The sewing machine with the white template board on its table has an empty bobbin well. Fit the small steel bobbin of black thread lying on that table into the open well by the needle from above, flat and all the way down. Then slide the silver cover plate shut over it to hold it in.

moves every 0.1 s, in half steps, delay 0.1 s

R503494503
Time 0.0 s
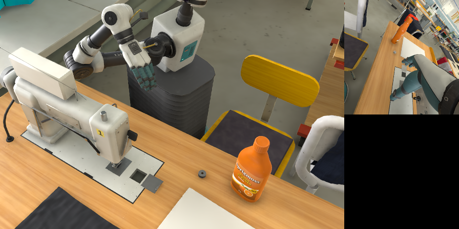C548 R477694464500600500566500425096t515488623i521606624m504606625r487607622l472604602e413707499

Rm500498500
Ri498500500m500481499r500489501l500498501
R502492504i496500500m500456485r500458494l502476507
Ri495500500m502444462r502436467l506446496
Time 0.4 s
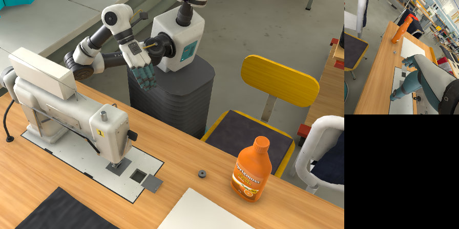C548 R477694464500600500566500425092t515488623i519606624m504585623r487591622l472598605e413707498

Rm502458456r503448447l507438468
Ri498500500m502481468r502475456l504461454
Rl502488462
Rm500499493l500500484
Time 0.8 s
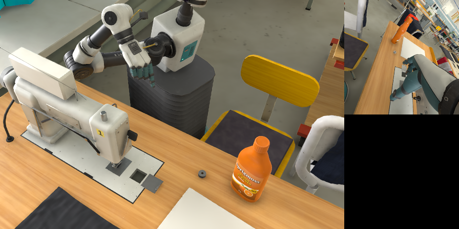C548 R477694464500600500566500425072t515488623i516605624m506544579r490539571l478538565e413707499

Rt500501500i499499500m500500495r500501495l501501494
R510498495499500502500t500511501i499489501
R518504481496502505500t500514501
R531514461492502509500t500515501i500485501
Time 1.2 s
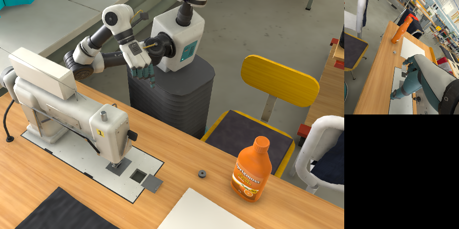C548 R479695462499600499566500425058t515497624i515596625m506544574r490540567l479539559e413706499

R542522444490504512500t500513500i500487500
R550530432488504514500t500506501i501493501r500500499
R555532426486506517500t500519499i501482499m500500497r500500497l500500498
R557534423486506517500t500507500i500493500m500500499r500500499l500499500
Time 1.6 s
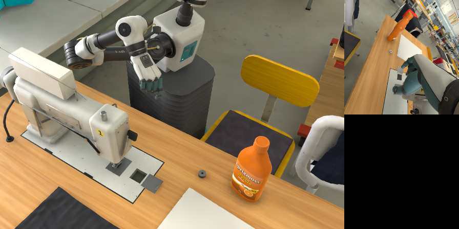C548 R487702448488599493563502423038t515510625i515583626m506544574r490540566l479539559e415692504

R556532424486506517500t501519497i501482497m500500498r500501498l500500498
R550528435487504512500t500493500i500508500m500500502r500500501l500500501
R538522449489502509500
R523512470493502505500i499512501
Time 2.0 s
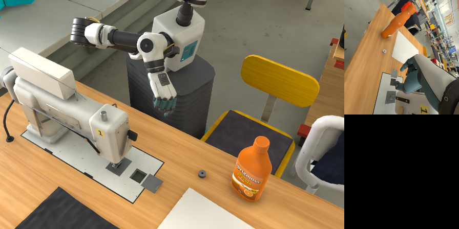C548 R496708434478596486561503421031t515515624i516579625m506543574r490540565l479539559e426673506

hold
R503496500t500499500
hold
hold
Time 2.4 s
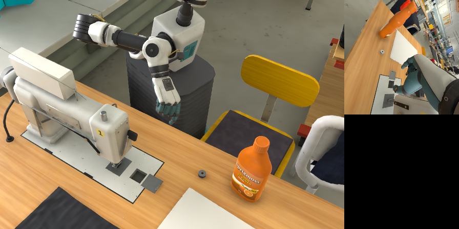C548 R497709432477596485560502420038t515511624i515583625m506544574r490540566l478539559e427672505

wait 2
R500494506
R500490506
hold
R502494504
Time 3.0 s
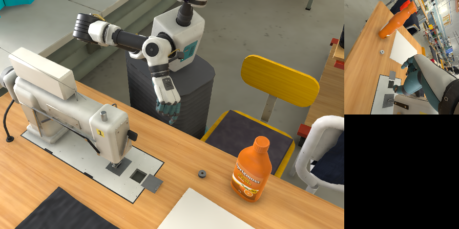C548 R497708433477596485560502420038t515511624i515583625m506544574r490540566l478539559e428671506

hold
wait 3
R500498503
Re489510482
R502498501e485508477
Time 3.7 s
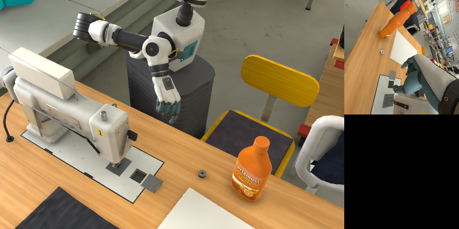C548 R497709433477596485560502420038t515511624i515583625m506544574r490540566l478539559e427671505

Re484506473
Re483510470
Re483512470
R503500503e483514467
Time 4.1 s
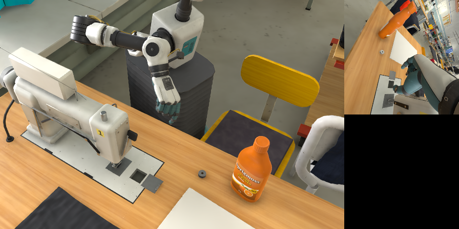C548 R497709433477596485560502420038t515511624i515583625m506544574r490540566l478539559e424671501

Re484516466
Re484518466
Re486520467
Re489520470
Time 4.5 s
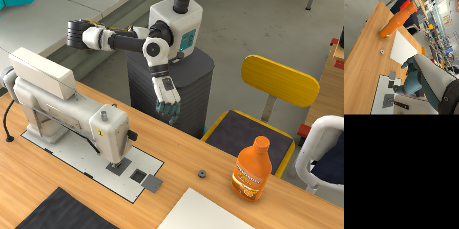C548 R497709433477596485560502420038t515511624i515583625m506544574r490540566l478539559e421673495

Re491520474
Re493518478
Re493518481
Re496516483
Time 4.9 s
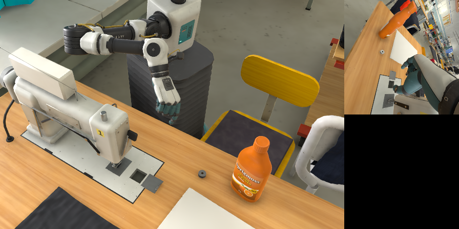C548 R497709433477596485560502420038t515511624i515583625m506544574r490540566l478539559e420675491

Re496514486
R503496503e496510489
Re496506492
Re497502495
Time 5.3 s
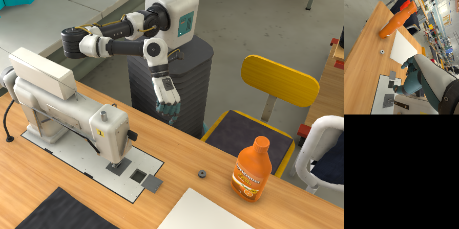C548 R497709433477596485560502420038t515511624i515583625m506544574r490540566l478539559e419675489

R503496503e497498497
Re497492497
Re497490500
Re497492500
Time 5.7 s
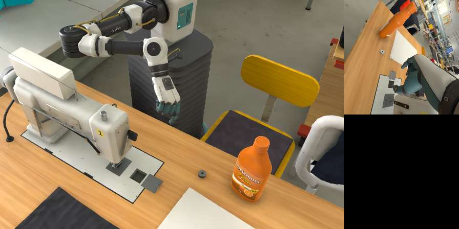C548 R497709433477596485560502420038t515511624i515583625m506544574r490540566l478539559e418672489

hold
R503494500e500498500
hold
hold
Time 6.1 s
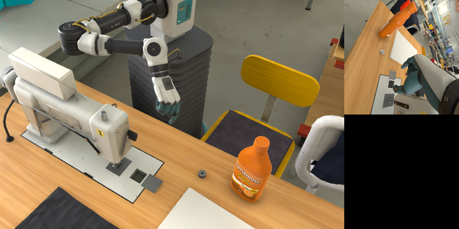C548 R497709433477596485560502420038t515511624i515583625m506544574r490540566l478539559e418670489

hold
hold
hold
R501500498497498500500
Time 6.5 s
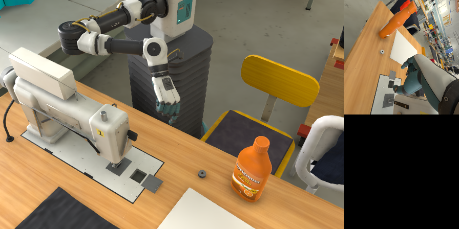C548 R497709433477596485560502420038t515511624i515583625m506544574r490540566l478539559e418670489

R500508494
R499520492496498499500
R500524487494496500500e524632497
R506530484493496499500e535636499
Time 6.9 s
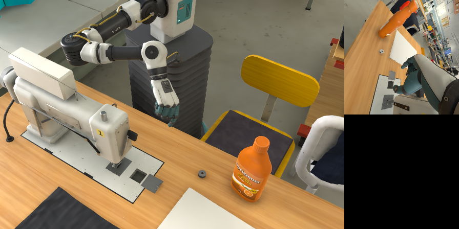C548 R497713431478596482562499422038t515511624i515583625m506544574r490540566l478539559e420689488

R508532481492498501500e543620505
R514536483492498501500
R520536483493500499500
R528540482494500500500
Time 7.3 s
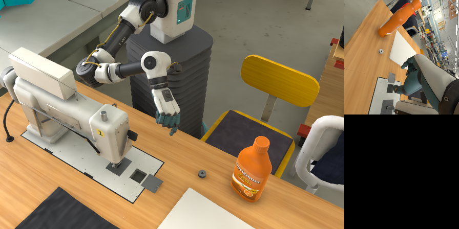C548 R499720426479595476563495423038t515511624i515583625m506544574r490540566l478539559e433715490

R532542480493502502500
R539544478495502503500
R543548477493504505500
R548548475494504508500
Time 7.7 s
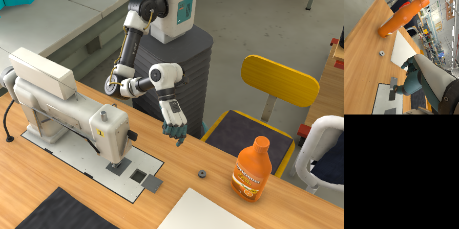C548 R506730421477594473562493422038t515511624i515583625m506544574r490540566l478539559e458736495

R552550473492506512500
R556550471493508515500
R559550471491508516500
R563550469490508518500
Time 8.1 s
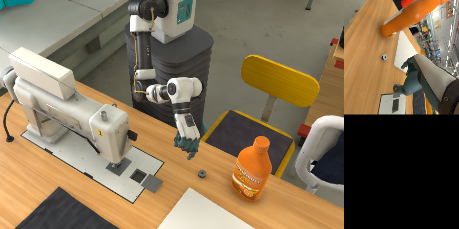C548 R517741415467590471559495419038t515511624i515583625m506544574r490540566l478539559e483743501

R564550468490508521500
R564548471490508518500
R558544475491506513500
R544536482494506508500
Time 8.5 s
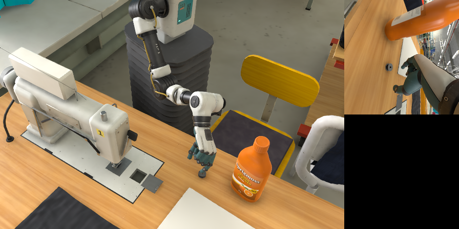C548 R529751409455583469555498416038t515511624i515583625m506544574r490540566l478539559e501742505

R530524489496504505500
hold
R504502501
hold
